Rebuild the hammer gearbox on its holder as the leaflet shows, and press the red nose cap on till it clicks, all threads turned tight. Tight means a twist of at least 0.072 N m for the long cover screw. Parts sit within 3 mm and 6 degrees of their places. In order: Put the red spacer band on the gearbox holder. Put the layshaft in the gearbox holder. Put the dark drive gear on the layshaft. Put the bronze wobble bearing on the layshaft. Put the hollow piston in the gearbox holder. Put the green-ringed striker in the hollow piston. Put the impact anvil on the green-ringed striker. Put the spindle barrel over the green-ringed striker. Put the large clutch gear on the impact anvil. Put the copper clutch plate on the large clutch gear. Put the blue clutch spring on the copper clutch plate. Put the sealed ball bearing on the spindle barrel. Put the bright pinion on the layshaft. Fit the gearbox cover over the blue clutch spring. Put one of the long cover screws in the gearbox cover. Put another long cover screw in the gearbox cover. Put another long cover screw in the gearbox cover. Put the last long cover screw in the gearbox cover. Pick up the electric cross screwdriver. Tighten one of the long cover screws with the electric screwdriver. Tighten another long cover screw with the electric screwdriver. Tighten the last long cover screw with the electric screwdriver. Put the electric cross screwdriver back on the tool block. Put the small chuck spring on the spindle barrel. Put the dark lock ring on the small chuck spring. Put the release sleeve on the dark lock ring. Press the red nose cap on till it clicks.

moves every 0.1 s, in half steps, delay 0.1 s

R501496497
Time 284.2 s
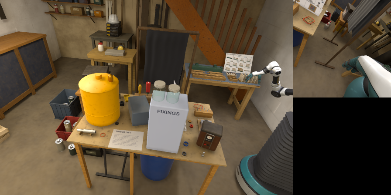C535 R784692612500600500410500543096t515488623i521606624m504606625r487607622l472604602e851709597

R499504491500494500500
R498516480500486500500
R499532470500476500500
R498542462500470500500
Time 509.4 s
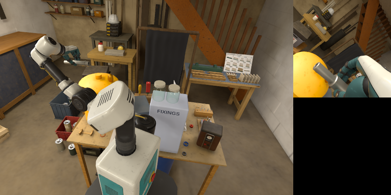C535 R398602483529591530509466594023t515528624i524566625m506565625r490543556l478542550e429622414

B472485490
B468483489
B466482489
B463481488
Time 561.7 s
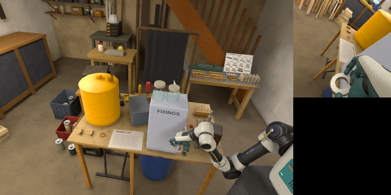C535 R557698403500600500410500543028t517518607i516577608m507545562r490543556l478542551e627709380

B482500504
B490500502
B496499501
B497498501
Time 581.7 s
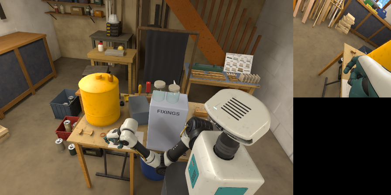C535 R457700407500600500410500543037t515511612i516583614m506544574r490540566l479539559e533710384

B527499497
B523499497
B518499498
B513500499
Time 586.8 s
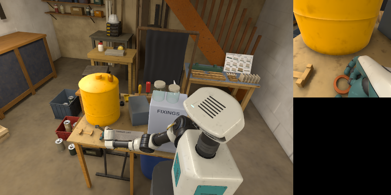C535 R421759479447584512522500598032t516514608i516579609m506544574r490540566l478539560e510700412

hold
hold
Rt501505500i501495500
Ri501495500
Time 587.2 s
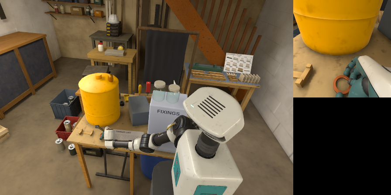C535 R421759479447584512522500598025t516519606i516574608m506544574r490540566l478539560e510700412

Rt500499500i500499499
Rt499503499i500497498m500500499r500500498l501500499
Rt500506498i501494497m500500497r500500497l501500497
R502492499t500504499i501496499r500500497
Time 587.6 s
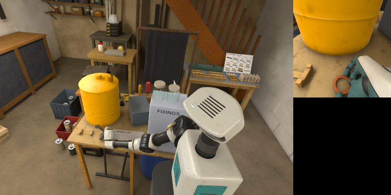C535 R421759479447584512522500598024t516519607i517573607m506544573r490540565l479539559e510700412

R502482499t500506499i501494499m500500497r500500497l501500497
R502472499t500504499i500496499m500500497r500500497
R501470497t500503499i500497499m500500497r500500497l500500498
R502476496m500500497r500500497l500500498
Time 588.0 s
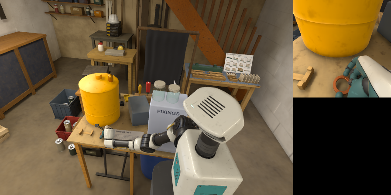C535 R421756479447584512522500598024t516520607i517573608m506544569r490540561l479539556e511701413

Rm500500497r500501498l500501498
hold
hold
R505482485502492499500r499501499l500501499
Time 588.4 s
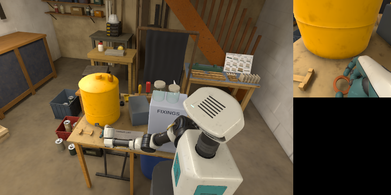C535 R421754479447584512522500598023t516520607i516573608m506544566r491541559l479540553e512701413

R511468468503484493500
R517454450507474489500
R521448438508468486500t500503499i501496499r500501499
R523444433507464484500t500504499i501495499m500501499
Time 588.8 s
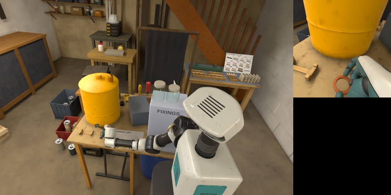C535 R423748471451587508509496600023t516520607i516573608m506544566r490541558l478541553e519704413

R520442432507464484500t500505498i501494498m500501498r500501499l500501499
R519442435507464484500t500506498m500501498r500501498
R518444433507464484500t500507498i501493498m500500498
R518444433507464484500i501492497l500500499
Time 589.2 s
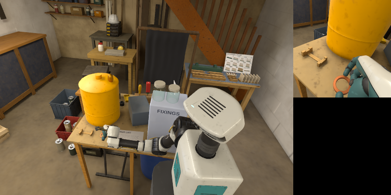C535 R428737458459591501483491598024t516520607i517573608m506545564r490543557l478542552e529708413

R520444432507464484500
R520444432506464483500t500509497i501491497
R518444433504464484500
R517442431507464484500
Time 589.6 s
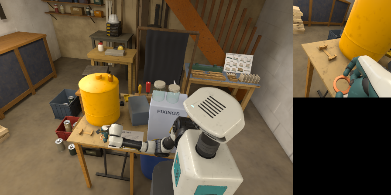C535 R433726444470595497457490590024t516520607i516573608m506545563r490543556l478542551e533710411

R517444431507464484500
R517442431507464484500
R517442431507464484500
R517444431507464484500
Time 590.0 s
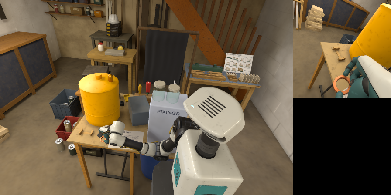C535 R437715430482598496435491575024t516520607i516573608m506545563r490543556l478542551e531711406

R517444431507466484500
R519444430507466484500
R518446433505466485500
R516454444503470486500
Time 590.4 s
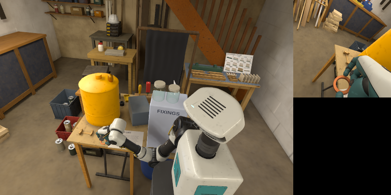C535 R441704416493600498418495556024t516520607i516573608m506545563r490543556l478542551e523711395

R510464459503478489500
R506480475503488493500t500507498i501492498
Ri501493498
Rt500504499i501495499
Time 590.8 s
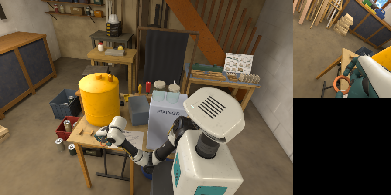C535 R444699409500600500411500545024t516520607i516573608m506545563r490543556l478542551e516709385

R502496499m500500501r500500501l501500501
hold
R501496497m500500502l501499501 B499500500
B493500500
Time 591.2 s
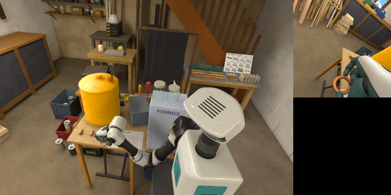C535 R444698409500600500411500545024t516520607i517573609m506545564r490543557l478542552e515709385

B484500500
B474499500
B466499500
B458499500
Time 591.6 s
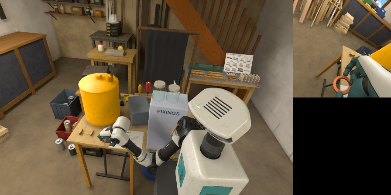C535 R451699409500600500411500545024t516520607i517573609m506545565r490543557l479541552e522709385

B452499500
B446499499
B441499499
B437499500
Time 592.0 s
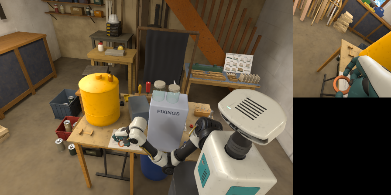C535 R473698409500600500411500545024t516520607i517573609m506545565r490543557l479541552e542709385

B433499500
B431498500
B428498500
B429499500
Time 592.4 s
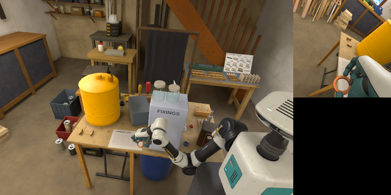C535 R503698409500600500411500545024t516520607i517573609m506545565r490543557l479541552e571709385

B430499499
B432499499
B436499500
B440498500
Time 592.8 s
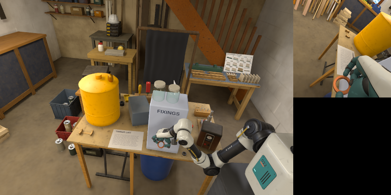C535 R533698409500600500411500545024t516520607i517573609m506545565r490543557l479541552e601709384

B445498500
B451499500
B458500500
B465500499
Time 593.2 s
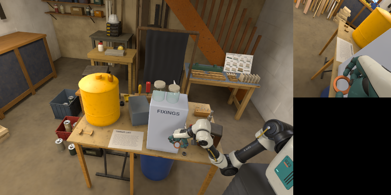C535 R557698409499600500411499545024t516520607i517573609m506545565r490543557l479541552e625709384

B472499500
B482499500
B490500500
B496499500
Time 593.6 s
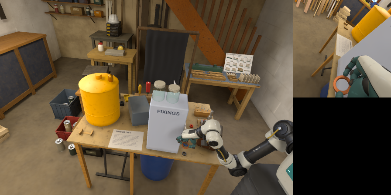C535 R567698409499600500411499545024t516520607i517573609m506545565r490543557l479541552e637709384

B495496500
B490492500
B484488500
B479484500
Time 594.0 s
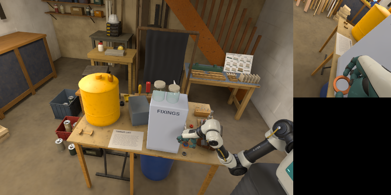C535 R568699410500600500411500545024t517520607i517573609m506545565r490543557l479541552e641709386

B475480500
B471476500
B467474501
B464472501
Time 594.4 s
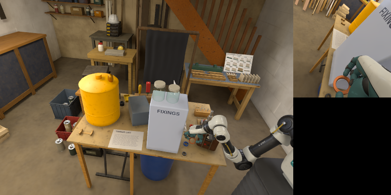C535 R581698420500600500411500545024t516520607i517573609m506545565r490543557l479541552e652709394

B462470500
B462469500
B461469500
B461470500
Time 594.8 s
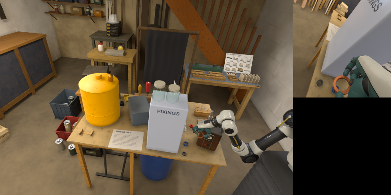C535 R598698432500600500411500545024t516520607i517573609m506545565r490543557l479541552e668709406

B462470501
B464471501
B467474500
B471477500
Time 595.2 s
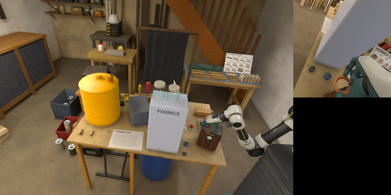C535 R614698444500600500411500545024t516520607i517573609m506545565r490543557l479541552e684709418

B475480500
B479483500
B484487500
B489491500
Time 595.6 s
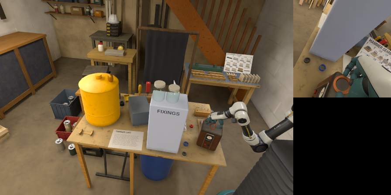C535 R625698452500600500411500545024t516520607i517573609m506545565r490543557l479541552e695709426

hold
hold
hold
hold
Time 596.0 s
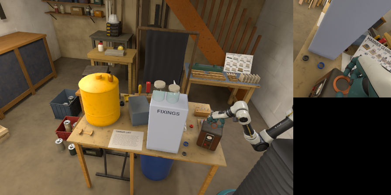C535 R627698453500600500411500545024t516520607i517573609m506545565r490543557l479541552e698709428

hold
hold
hold
hold
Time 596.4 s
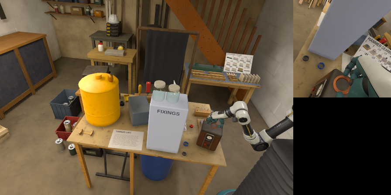C535 R627699453500600500411500545024t516520607i517573609m506545565r490543557l479541552e698709429

hold
R492496502502492499500
R482498509504484495500
R475500517508476493500
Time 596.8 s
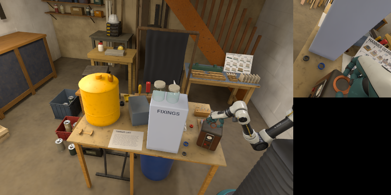C535 R625698454501600501409500541024t517520607i517573609m506545565r490543557l479541552e698709430

R470502520507468491500
R470506525507466491500i501495498r500500501
R474510527506466490500
R477512528503466489500t500505499i501494498m500500499
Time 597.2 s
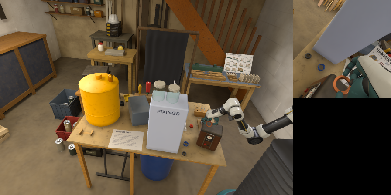C535 R620700459507600507402505521024t517520607i517573608m506545565r490542557l479541552e695706441

R481512530503466489500t500506498i501493497r500500499l500501499
R485512537501464490500t500507498i501492497m500500498
R489510539498464489500t500508498i501491497r499501498
R494510545496466489500t500509497
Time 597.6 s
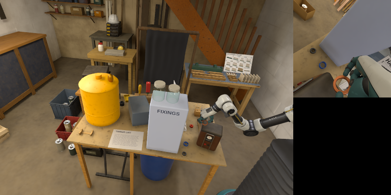C535 R615704467513599511401514495024t517520607i517573608m506545563r490542557l478542551e694702454

R499510549494466490500
R507506554492468491500
R513502557488468491500
R521500562481470492500
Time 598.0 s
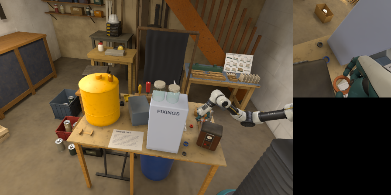C535 R616706478519598510407521471023t517520607i517573608m506545563r489543556l478542551e696694469

R530500561477474493500
R545508559474478492500
R557516552470484492500
R564514548465492493500
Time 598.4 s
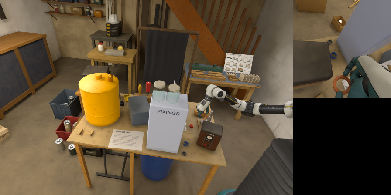C535 R623708490524597498415520451023t517520607i517573608m506545563r489543556l478542551e702683485

R565504547463496496500
R563486546463502501500
R558474547464506503500
R553470543466512502500
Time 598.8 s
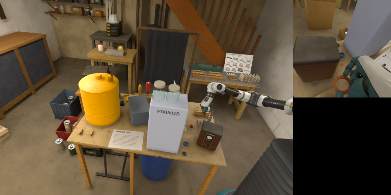C535 R635708500526593474416508446023t517520607i517573608m506545563r489543556l478542551e715670498

R548476534468516501500
R540492520476516495500t500507498i501492497
R530506508484514493500t500505499i501494498
R518508499t500504499i501495498m500500501
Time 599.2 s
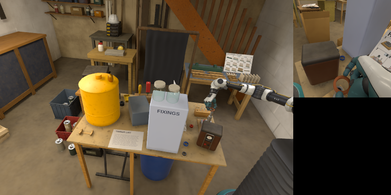C535 R644705506523585454411500454023t516520607i517573608m506545563r489543556l478542551e723657505

Rr500499501l500499501
R502496496499500498500m500500502
Ri500495498
hold
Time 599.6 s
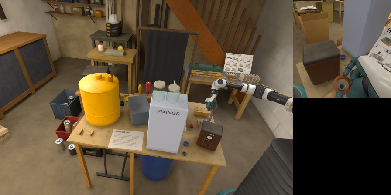C535 R646706506524584451410500456023t516520607i517573608m506545564r490542557l478541552e725656505

hold
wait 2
R503498493
hold
hold
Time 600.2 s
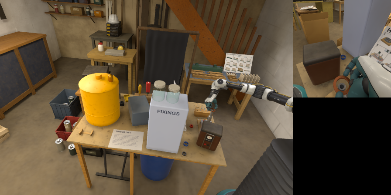C535 R646706506524584451410500456024t516520607i516573608m506545565r490542557l478541552e725656505

hold
R503498498502500503500
R503498498504500507500
R502498496505500509500
